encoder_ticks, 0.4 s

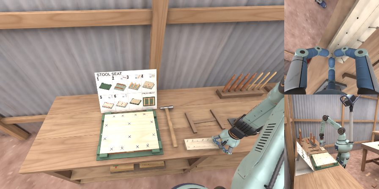R joints 45 44 120 16 12 -59, 278 -292 803, 0 0 -100, 100 -2 0, 16, tips 0 -16 133, 14 8 133, -14 8 133. Torso joints 313. Base. Head -5 48. Camera 48 203 1564, 67 -6 -74, -9 -100 0
2555,2553,3417,2229,2190,1379,16,0,-16,133,14,8,133,-14,8,133,313,0,0,2048,1992,2595

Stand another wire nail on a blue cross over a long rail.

2555,2553,3417,2229,2190,1379,1,0,-8,133,6,3,133,-6,3,133,313,0,0,2048,1992,2595
